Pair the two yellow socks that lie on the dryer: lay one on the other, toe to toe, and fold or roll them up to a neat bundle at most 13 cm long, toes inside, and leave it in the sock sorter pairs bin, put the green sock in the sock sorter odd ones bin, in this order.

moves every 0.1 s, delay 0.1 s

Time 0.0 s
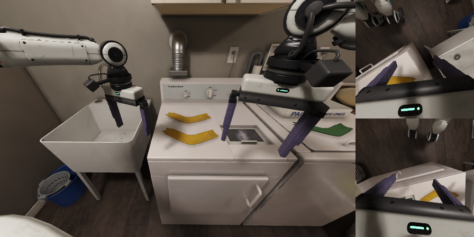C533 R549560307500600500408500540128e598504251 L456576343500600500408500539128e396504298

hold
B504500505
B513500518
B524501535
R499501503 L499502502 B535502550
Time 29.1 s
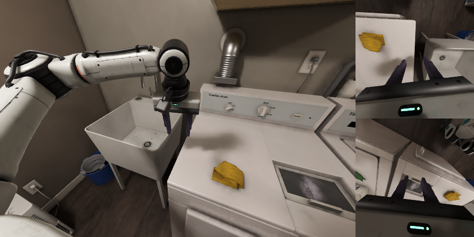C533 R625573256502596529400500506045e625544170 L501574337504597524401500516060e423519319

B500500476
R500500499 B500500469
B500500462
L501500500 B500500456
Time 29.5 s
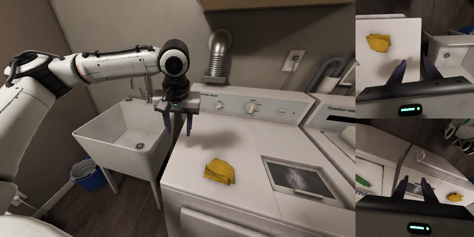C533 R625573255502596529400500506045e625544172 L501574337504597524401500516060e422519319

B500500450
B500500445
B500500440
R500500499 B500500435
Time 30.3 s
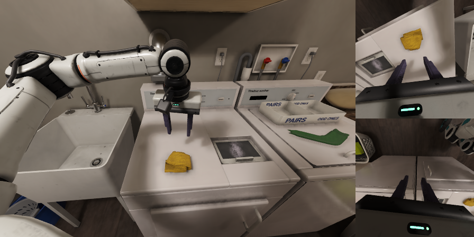C533 R625573255502596529400500506045e626545173 L501574337504597524401500516060e421519318

B500500419
R501500500500501500500 B500500417
B500500416
R500500499 B500500416
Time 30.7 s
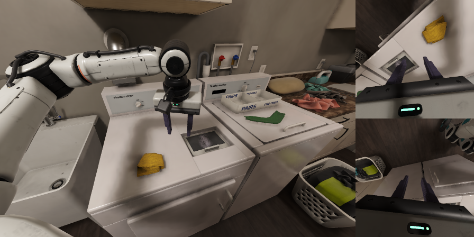C533 R625573255502596529400500506045e626545174 L501574337504597524401500516060e421519318

B500500417
B500500418
B500500419
B500500421
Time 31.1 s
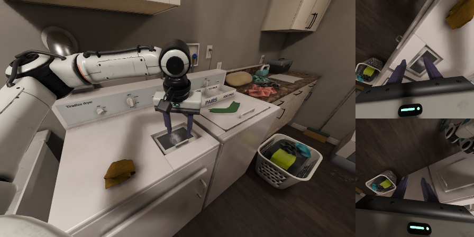C533 R625573255502596529400500507045e626545173 L501574337504597524401500516060e421519318

B500500423
B500500427
B500500431
R500500501 B500500435
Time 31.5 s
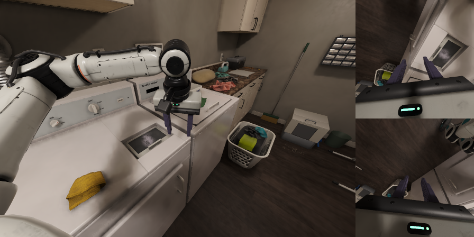C533 R625573255502596530400500507045e626545173 L501574337504597524401500516060e422519318

B500500440
B500500445
B500500451
L499500500 B500500457
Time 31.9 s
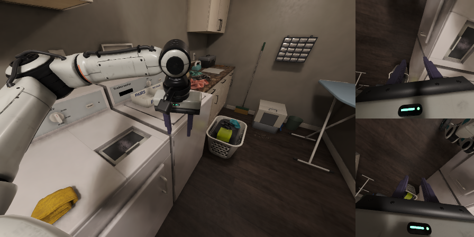C533 R625573255502596529400500507045e625545172 L501574337504597524401500516060e422519319

B500500463
R499500501 B500500470
B500500477
R500500501500499500500 L499500501 B500500484
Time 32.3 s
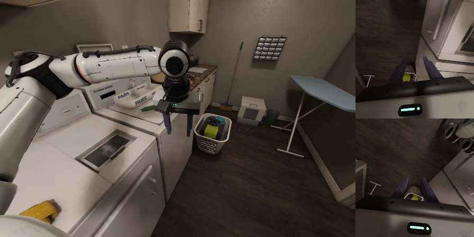C533 R625573255502596529400500507045e625545171 L501574337504597524401500516060e423519319

R500500501 B500500491
hold
B504500500
B510500500
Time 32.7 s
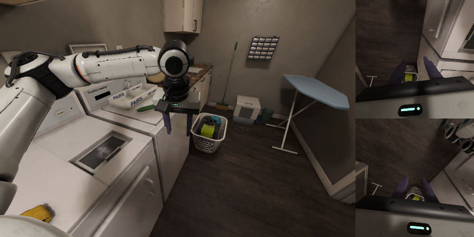C533 R625573256502595530400500506045e625545170 L501574337504597524401500516060e424519320

B516500500
B522500500
B527500500
B533500500
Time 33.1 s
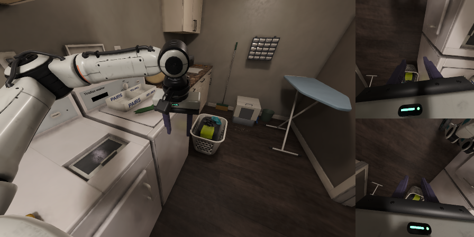C533 R625573256502595530400500506045e624545169 L501574337504597524401500516060e423519319

B538500500
B543500500
B547500500
L500500500 B551500500
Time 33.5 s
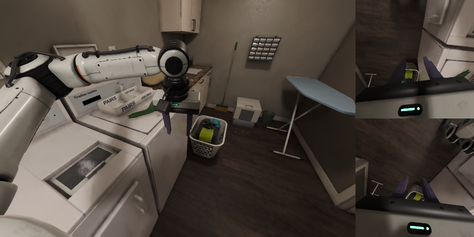C533 R625573256502596530400500506045e624545167 L501574337504597524401500516060e423519317

B555500501
B559500501
B563500500
B565500500
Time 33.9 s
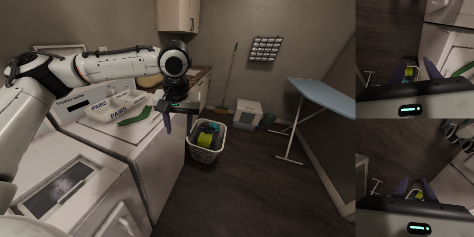C533 R625573256502596530400500506045e623545167 L501574337504597524401500516060e422519317

B568500501
B570500501
B572500500
B573500500
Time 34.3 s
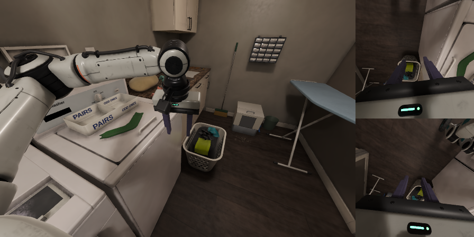C533 R625573256502596530400500506045e623545166 L501574337504597524401500516060e422519316

B573500500
B573500501
B574500501
B573500501
